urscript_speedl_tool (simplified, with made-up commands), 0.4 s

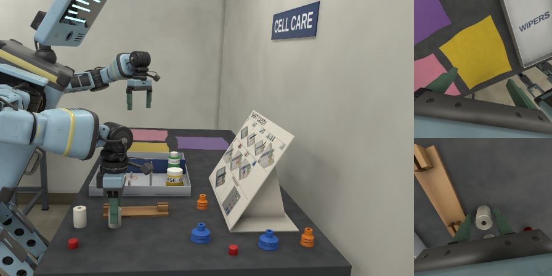R -220 428 917, 0 100 0, 13 0 -99, 47. L -291 255 1677, 0 100 -1, -55 -1 -84, 110. Base. Camera 462, 1 22 97, 100 -5 0

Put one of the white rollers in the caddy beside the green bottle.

right: speedl(in_tool([0.000, 0.000, 0.000, 0.00, 0.00, 0.00]), a=5)
right: rq_move(164)
left: speedl(in_tool([0.000, 0.000, 0.000, 0.00, 0.00, 0.00]), a=5)
left: rq_move(0)
set_base([0.000, 0.000, 0.000])
